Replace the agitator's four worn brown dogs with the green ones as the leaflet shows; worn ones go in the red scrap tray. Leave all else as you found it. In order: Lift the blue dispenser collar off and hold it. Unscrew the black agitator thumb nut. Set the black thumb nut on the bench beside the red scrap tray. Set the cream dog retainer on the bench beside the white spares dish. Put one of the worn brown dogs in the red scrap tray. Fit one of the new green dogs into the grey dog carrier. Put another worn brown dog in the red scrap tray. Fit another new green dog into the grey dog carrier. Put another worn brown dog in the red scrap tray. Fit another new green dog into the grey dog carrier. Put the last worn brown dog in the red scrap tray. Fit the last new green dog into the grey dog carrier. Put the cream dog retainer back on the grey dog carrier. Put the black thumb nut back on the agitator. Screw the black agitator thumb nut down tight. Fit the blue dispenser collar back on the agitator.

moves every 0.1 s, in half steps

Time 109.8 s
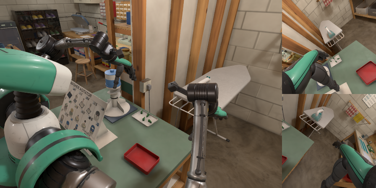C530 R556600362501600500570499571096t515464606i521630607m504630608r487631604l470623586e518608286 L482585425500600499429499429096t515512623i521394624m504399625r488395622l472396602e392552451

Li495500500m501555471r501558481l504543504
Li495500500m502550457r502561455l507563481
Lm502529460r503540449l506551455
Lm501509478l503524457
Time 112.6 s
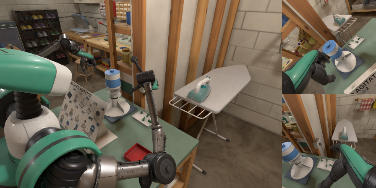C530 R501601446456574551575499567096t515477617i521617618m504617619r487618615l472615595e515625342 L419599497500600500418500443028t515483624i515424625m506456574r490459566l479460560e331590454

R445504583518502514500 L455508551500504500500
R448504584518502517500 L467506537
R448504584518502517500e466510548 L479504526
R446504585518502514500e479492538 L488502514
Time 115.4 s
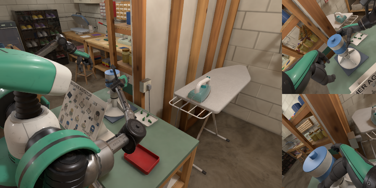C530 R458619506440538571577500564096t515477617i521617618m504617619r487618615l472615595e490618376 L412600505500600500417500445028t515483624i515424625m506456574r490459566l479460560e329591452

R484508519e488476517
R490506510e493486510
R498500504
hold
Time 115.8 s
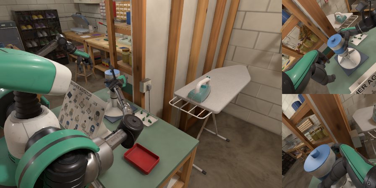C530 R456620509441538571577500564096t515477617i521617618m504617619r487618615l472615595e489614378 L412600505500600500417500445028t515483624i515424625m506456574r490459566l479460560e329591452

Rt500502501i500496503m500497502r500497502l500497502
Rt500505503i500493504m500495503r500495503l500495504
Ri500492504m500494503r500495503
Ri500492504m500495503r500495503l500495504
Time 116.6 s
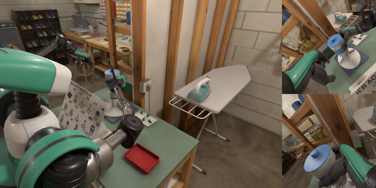C530 R456620509441538571577500564096t515484621i521604625m504608625r488608621l472605602e488614378 L412600504500600500417500445028t515483624i515424625m506456574r490459566l479460560e329591452

Rt500504502i500496501m500494501r500495500l500498501
Rt500501500i500496500m500495500r500494500l500498501
Ri500495500m500495500r500494500l500496502
Ri500501500m500496500r500494500l500495503
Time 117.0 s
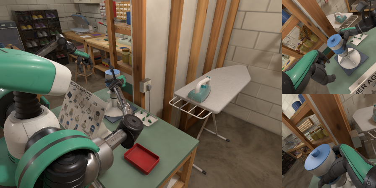C530 R456620509440538571577500564096t515484621i521600626m504601625r488602621l472600605e489614378 L412600504500600500417500445028t515483624i515424625m506456574r490459566l479460560e329591452

Rm500495500r500494500l500495502
Rm500495500r500494500l500495502
Rm500495500r500500501l500498501
Rt499515505i500496501m500499500r500498501l500502499
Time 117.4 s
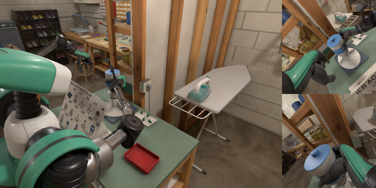C530 R456620509441538571577500564096t516483621i521601626m504597625r488598621l472593608e489614378 L412600504500600500417500445028t515483624i515424625m506456574r490459566l479460560e329591452

hold
Ri500496501r500499500
Rt500509503m500497500r500498500
Rl499503499
hold
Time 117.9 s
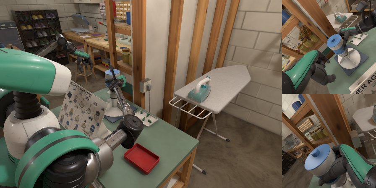C530 R456620509440538571577500564096t515487623i521600626m504598625r488598621l473593608e489614378 L412600504500600500417500445028t515483624i515424625m506456574r490459566l479460560e329591452

hold
R501496502
R501490502e506486501
R501486502e507478502
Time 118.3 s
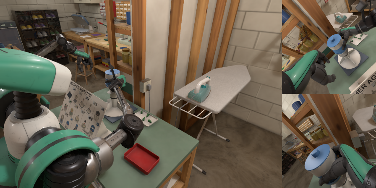C530 R456620509441538571577500564096t514488623i520600626m504598625r488597621l472595607e489614378 L412600504500600500417500445028t515483624i515424625m506456574r490459566l479460560e329591452

R503484500e507478502
R502480499t504507502e506478501
R502478499e507476502
R500468500t502507502i500495501m500495500e508466501
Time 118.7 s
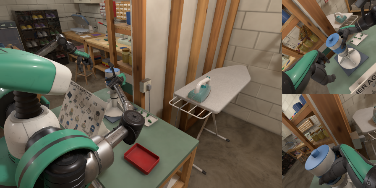C530 R456616509441538571577500564095t515489623i521600626m504598625r488596622l472595607e490609379 L412600505500600500417500445028t515483624i515424625m506456574r490459566l479460560e329591452

R500458500t501508502r500499500e508458501
R499450498t501511503i500493501m500493501l500499501e508448501
R500452497e506448501
R500460497t501513503i500493501m501493500r500498500e503458500
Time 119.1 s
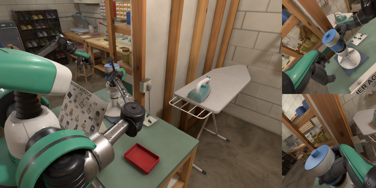C530 R456607509440538571577500564094t515489623i521598626m503597626r488596622l472594607e492599379 L412600505500600500417500445028t515483624i515424625m506456574r490459566l479460560e329591452

R502468499t501515503i500492501e502468499
R500484500
R500494500t500517504i500491501m501492500r500497500
hold
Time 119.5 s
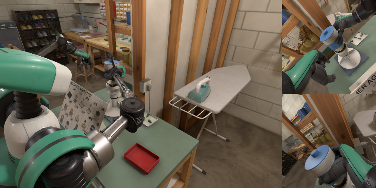C530 R456603509440538571577500564093t516489623i521597626m504596625r488595621l472594607e492595379 L412600505500600500417500445028t515483624i515424625m506456574r490459566l479460560e329591452

Rt500519504i500490501
hold
Rt500521504i500489502m501491500r500497501
Rt500522504i500488502r500496501
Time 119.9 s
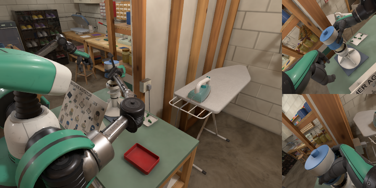C530 R456603509440538571577500564092t516490624i521598626m504597625r488595622l472594607e492595379 L412600505500600500417500445028t515483624i515424625m506456574r490459566l479460560e329591452

hold
Rt500524504i500486502m500490500r500497500
hold
R500496497t500526504i499485502m500489500
hold
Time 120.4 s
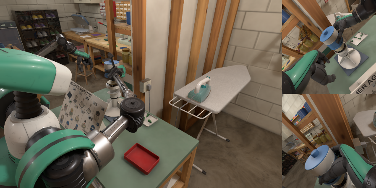C530 R456603509440538571577500564092t515490624i520597626m503596625r488594622l472594607e492595379 L412600505500600500417500445028t515483624i515424625m506456574r490459566l479460560e329591452

Rt500528504i500483502m501488500r500496500
Rt500529504
Rt500531504i500482502r500495500
hold
R507496492t500533504i499481502m501487500e510492493 L508498501500506500500
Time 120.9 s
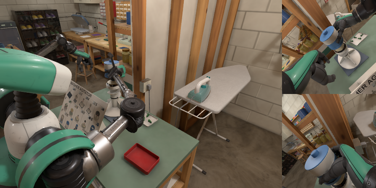C530 R456603509440538571576500564092t515490624i521597626m504596626r487594621l472594607e492595379 L412600505500600500416500445028t515483624i515424625m506456574r490459566l479460560e329591452

R517490482e522486483 L525498504500518500500
R533484471t501535504i500480502m501486500r500494501e537486473 L546500505500532500500
R547480460e547488463 L564500509500544500500e548470527
R557474450e554488452 L581500512500556500500e568460534
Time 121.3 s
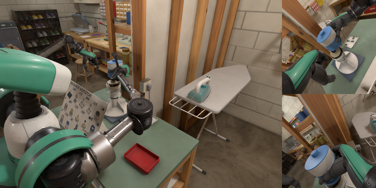C530 R462600503441538571577500564091t515490624i521597626m504596626r487594622l472594607e500592373 L421601506500600500406500465028t515483624i515424625m506456574r490459566l479460560e336587456

R563470443t501535504i499480501r500496500e557484445 L592496513500568500500
R566470441498500501500e555484439 L598500514501572502500
R567470440e549484439 L600500517500572500500
R567468440e543482438 L590508513502564499500
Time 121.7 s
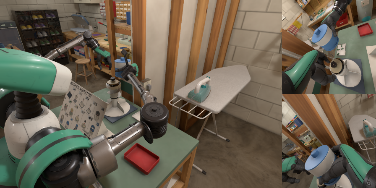C530 R478593490441538571577500564091t515490624i520596626m504596626r487594622l472594607e511589361 L444600511499600499403500523028t515483624i515424625m506456574r490459566l479460560e361579465

R567468440e539482436 L569524509502550499500
R565468439e535484434 L540532507502532499500
R562468439t500534504r500495500e531488435 L518532504502514499500
R562466439e527490435 L504522502
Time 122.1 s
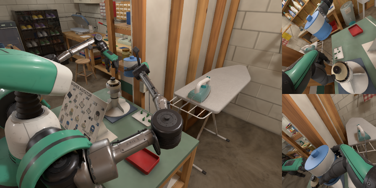C530 R493586477441538571577500564091t515490624i520596626m504596626r487593622l472594607e519586347 L452607512500600500409500542028t515483624i515424625m506456574r490459566l479460560e378579466

R563468441e522492436
R566466441e518492437
R567468440e515494439
R565470439e513500443
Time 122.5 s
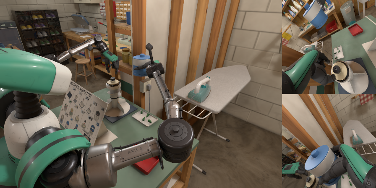C530 R508580464441538571577500564091t515490624i520596626m504596626r487593622l472594607e524584333 L452608512500600500409500541028t515483624i515424625m506456574r490459566l479460560e377579466

R563470441e510506450
R564468442e507506450
R566468441501498502500e505506454
R566468441
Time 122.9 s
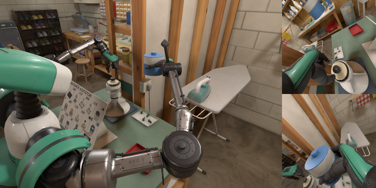C530 R522573451440537571577500564091t515490624i520596626m504596626r487593622l472594607e526585322 L452608512500600500409500541028t515483624i515424625m506456574r490459566l479460560e377580466

R566468441
R564468442
R563470443
R558472447
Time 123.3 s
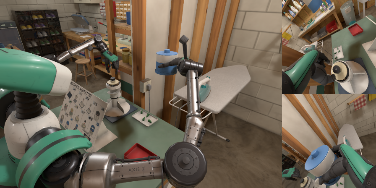C530 R535568440441537571577500564091t515490624i520596626m504596626r487593622l472594607e526587315 L452608512500600500409500541028t515483624i515424625m506456574r490459566l479460560e377580466

R548474454
R537480465e499494488
R525488476e500492493
R515492486
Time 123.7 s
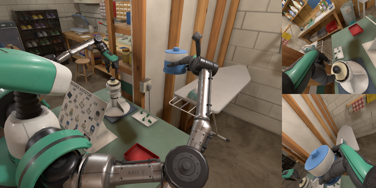C530 R544564432441537571577500564091t515490624i520596626m504596626r487593622l472594607e526586312 L452608512500600500409500541028t515483624i515424625m506456574r490459566l479460560e377580466

hold
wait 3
R499498498
hold
hold
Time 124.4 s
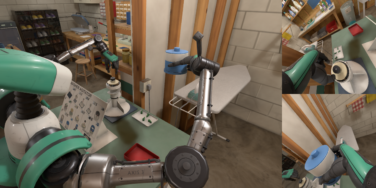C530 R545563432441537571577500564091t515490624i520596626m504596626r487593622l472594607e526586312 L452608512500600501409500541028t515483624i515424625m506456574r490459566l479460560e377580466

L499512498
L499524496
L499528496
L500526497
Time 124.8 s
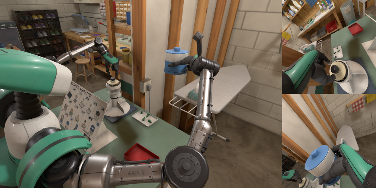C530 R545563432441537571577500564091t515490624i520596626m504596626r487593622l472594607e526586312 L452612511500600500409500541028t515483624i515424625m506456574r490459566l479460560e375582467

L500522497
L499520498
L500518500
L500514500t500497500i500503500
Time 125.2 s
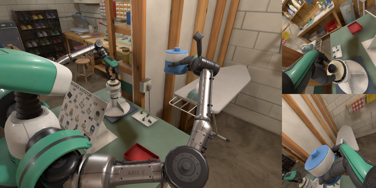C530 R545563432441537571577500564091t515490624i520596626m504596626r487593622l472594607e526586312 L452617511500600500409500541028t515483624i515424625m506456574r490459566l479460560e374584467

L500508500t500494500i500505500
hold
Lt500495500i500505500
Lt500496500i500505500
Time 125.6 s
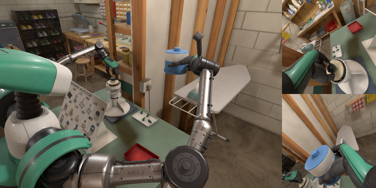C530 R545563432441537571577500564091t515490624i520596626m504596626r487593622l472594607e526586312 L452618511500600501409500541020t515477624i515428625m506456574r490459566l479460560e374584467

Lt500496500i500505500
Lt500501500i500505500
Lt500496499i500504499
Lt501490498i501510498m500500497r500500498l500500498
Lt501483496i502514496r500500497
L497498500500492500500i502514496m500500497l501500497
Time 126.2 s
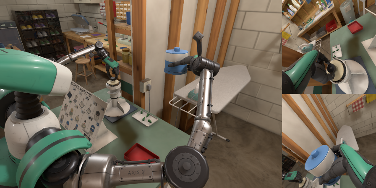C530 R545563432441537571577501564091t515490624i520596626m504596626r487593622l472594607e526586312 L453618511500600501409500541016t515475624i515432625m506456572r490459564l479460558e374584467

L497498500500454500500t501483496i502516496m500500497r500500497e449494498
L497500500500412500500m500500497r500500497l501500498
L497498500499396498500t503483496m500500497l500500498
L499498498500396497500m500500497r500500497l500500498e439486485
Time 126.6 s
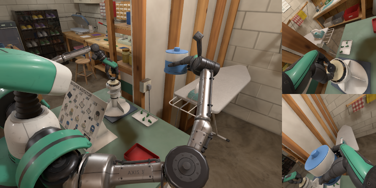C530 R545563432440537571577500564091t515490624i520596626m504596626r487593622l472594607e526586312 L452618511499600500400499499015t513475624i515432625m506456569r491460561l479460556e360583466

L502500499502398499500
L502500499502398499500t505484496m500500497r499500497l500499498
L502498499502396499500
L502498499501392502500m500500497r500499498l500499498e537466500
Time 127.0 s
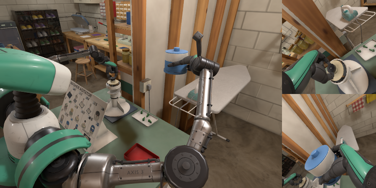C530 R544563432441537571577500564091t515490624i520596626m504596626r487593622l472594607e526586312 L452618511500600499436500423016t513475624i515433625m506456565r490460558l479460553e356579464

L503498500501388502500
L503498500503386500500
L506498501503386500500i502514496m500499499r499499499l500499498e598468497
L504498502501388502500
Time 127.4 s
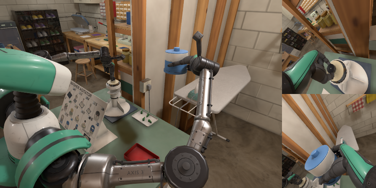C530 R544563432441537571577500564091t515490624i520596626m504596626r487593622l472594607e526586312 L452618511501600499514499401016t513476624i515433625m507456563r490459557l479459552e372572464

L504498502501388502500
L504498502501388502500t506483496i502513496r500499499e613500481
L504498502501444502500t503492499i501506499
Ri500480502m500487500r500494501 L504498502501530502500t501500500i500501500r500500501
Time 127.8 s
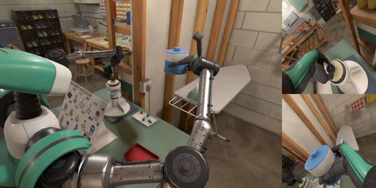C530 R545563432441537571577500564091t515490624i520596626m504596626r487593622l472594607e526586312 L452618511500600500573500431017t512475624i515432625m507455563r490458556l478458551e391571462

L501498504500584500500t501502500i501500500r500501501
L498498501500602500500t501503500i500499500e404502512
Rr500495501 L497500500500604500500t500502500i500498500
L499500498500604500500t499502500i500497500
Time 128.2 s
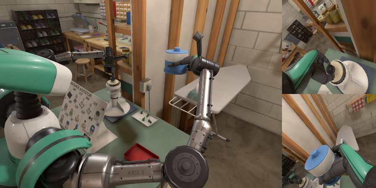C530 R545563432441537571577501564091t515490624i520596626m503596626r487593622l472594607e526587312 L453618511500600500512500401021t513479625i515431626m507455563r490459557l478458551e372572464

Rt499534504r501496500 L499498498500604500500t500503500i500496500m500501505r500500503l500501503e416528501
L497500500500604500500t501502500m500502507r500501504
L497498500500604500500t501500500m500502508l501502506
L497500500498604501500t501499500m500500506r500501506l500501503e466526498
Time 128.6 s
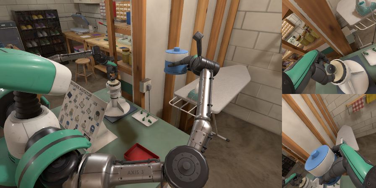C530 R544563432441537571577500564091t514490624i520596626m503596626r487594622l472594607e526586312 L452618511499600500439500421024t514481625i515427626m507457569r490459560l478460554e357579464

L500500500497602500500m500499504
L501498502498600497500t501499500m500500502r500500504l500500502
L500500500499602498500m500500502r500500502
L500498500499604498500e560508510
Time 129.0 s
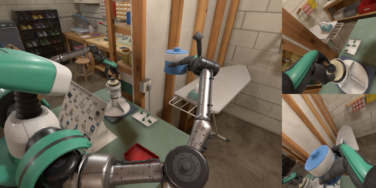C530 R545563432441537571577500564091t514490624i520596626m503596626r487594622l472594607e526586312 L452618511499600500401499485023t515480625i515427626m507457573r490460565l478460557e359583465

L500498500497604500500t500494500i500506500l501501502
L500498500497604500500
L500502497499558498500i500506500
L500500497500474500500t500495500i500501500l500500501e467496500
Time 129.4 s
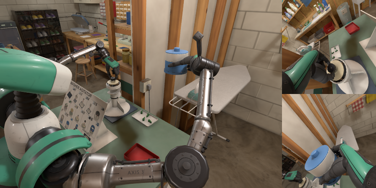C530 R545564432441537571577501564091t514490624i520596626m503596626r487594622l472594607e526586312 L453618511500600500412500547018t515477625i515431626m507457574r490460566l479461559e376584467

L497498500500416500500t501495499i501505499
L496498498499398498500t502489497i502511497m500500498r500499498l500499498
Rt501534504i500480501m501487499r500495501 L498500497499396498500t503485496i502518495m500500497r500500497e426488485
L502500496502398499500t503485496i502518495m500500497l501499497
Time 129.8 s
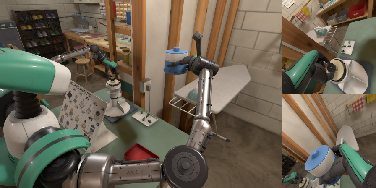C530 R544563432441537571577500564091t514490624i520596626m503596626r487594622l472594607e526586312 L452618512500600499402499481015t513474624i515432626m507457572r490459564l479460558e359582465

L502498496502400499500t504485496m500500497r500500497l501499498
Rt501534504r500496500 L502496496502398499500m500500497r500500497l501499498
L503496498502396499500t506484496m500500497l500500498e523468498
L503496498502394499500m500500497r500500497l500500498
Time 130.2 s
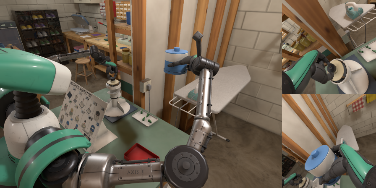C530 R544563432441537571577500564091t515490624i520596626m503596626r487594622l472594607e526586312 L452618511500600499441499419015t512475624i515434625m507457569r490460561l479459555e357578464

L504496499503394500500
L504496499501396502500i502515496m500500497r500499497l500499498
L506496501501396502500e595470497
L506496501503394500500t506483496i502514496m500500497r500499498l500499498
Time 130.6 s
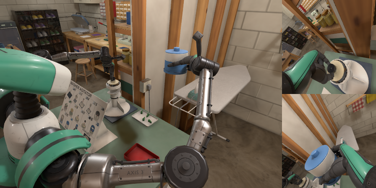C530 R544563432441537571577500564091t515490624i520596626m503596626r487594622l472594607e526586312 L451618511500600499515499401016t512476624i515434625m507457566r490459558l479459553e373572464

L506496501503394500500e608486487
L507496502501396502500
L507496502501416502500t508482496m500499499r499499499l500500499
L507496502503456500500
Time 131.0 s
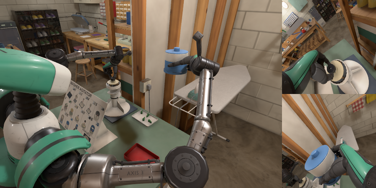C530 R544563431441537571577500564091t515490624i520596626m503596626r487594622l472594607e526586312 L452618511500600499577499436015t511475624i515434625m507457564r490459557l478458552e393571462

hold
Lt509483496m500499499r500499499
hold
L505496504500518500500t505491498i501509498
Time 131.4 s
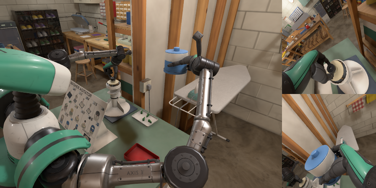C530 R544563431441537571577500564091t515490624i520596626m503596626r487594622l472594607e526586312 L452618510500600499580500440016t512475624i515433626m507455562r490458556l478458551e395572461

L504496502500558500500t500499500i500501500m500501501r500501500e447486509
L503498500502590499500t499501500i500499500
L500498500500602497500t499502500
L500498500499604498500t500502500i500499500e399510508
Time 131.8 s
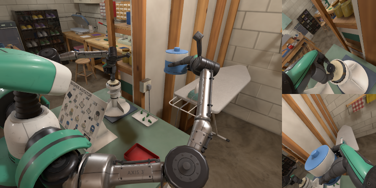C530 R545563432440537571577500564091t515490624i520596626m503596626r487594622l472594607e526586312 L452618510500600500543500410018t511476624i514430626m507456563r490458556l478458551e378571464

R500498500 L500498500500602500500t500503500i500499500
L500498500500602500500t502505500i501495500m500500503r500500503l500501501
L497498500500604500500t503503500i501496499m500500506r500501503l501502505e423530497
L497500502499604498500i501498499m499500508r500501507l500501504
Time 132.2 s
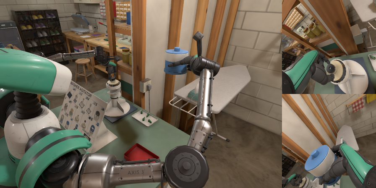C530 R545563432441537571577500564091t515490624i520596626m503596626r487594622l472594607e526586312 L452618510499600500458499409024t513480624i515426626m507456566r490459558l478460552e360576464

L498500501499600498500l500501503
L500500503499598498500t501499500m500500505l500500502
L500500503499598498500m500500503r500500502
L500500503499600498500r500500502l501500502e527514510
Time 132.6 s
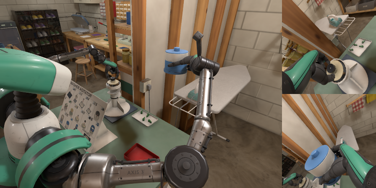C530 R544563432441537571577500564091t515490624i520596626m503596626r487594622l472594607e526586312 L452618511499600500408499461024t514480624i515426625m506456573r490460564l478460556e356581464

L501498502497602500500r500500502
L503498500497602500500t501497500i500503500r500500502l501501503
L502500499497604500500t501495500i500504500
L502500499499578498500e591498505
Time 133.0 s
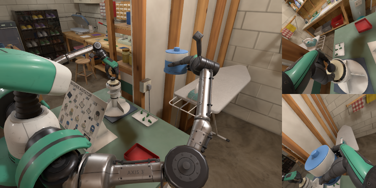C530 R544563432441537571577500564091t515490624i520596626m503596626r487594622l472594607e526586312 L452618511499600500404499527022t515478624i515428625m506456574r490460566l479461558e372583467

L502500499499500498500t500496500i499503500
L496498498500430500500t500501500i500503500
L492498496500402500500i500504500
L496498495500396500500i500501500e421484484
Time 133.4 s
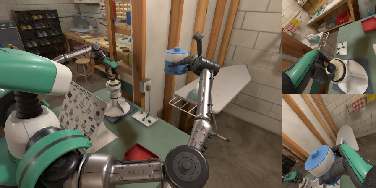C530 R544563432440537571577500564091t515490624i520596626m503596626r487594622l472594607e526586312 L452618511500600500400500506019t515477624i515430625m506456574r490460566l479461559e363583466

L499498498500396500500t500494499i500505499r500500499
L500500500502400499500t501488498i501511498m500500497r500500497l500499498
L500500500502400499500t501483496i502516496l501500497
L499498498502400499500m500500497r500500497
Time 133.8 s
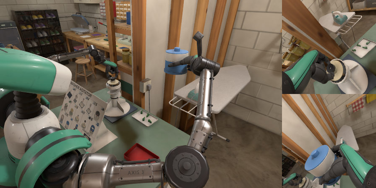C530 R545563432440537571577501564091t515490624i520596626m503596626r487594622l472594607e526586312 L452618511500600499417499444016t514475624i515432625m506456572r490460565l479461558e355579464

L499498498502400499500t503484496i502515496m500500497r500500497l501500497e532468499
Rt502534504i499479501m501487500 L500498500501398502500m500500497r500500497
L500498500501396502500m500500497r500500497l500500498
L502498499501396502500m500500497r500500497l500500498e588466497
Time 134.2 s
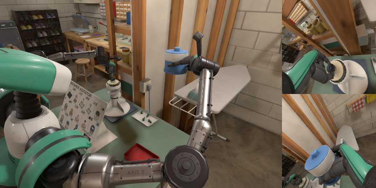C530 R545563432441537571577500564091t515490624i520596626m503596626r487593622l472594607e526586312 L452618511501600499488499401015t515474624i516432625m506456568r490460561l479461555e366573464

L502498499501396502500
L502498499501396502500m500500497r500499497l500499498
L502498499500396503500e608494484
L502498496500410503500t502488497i501511497
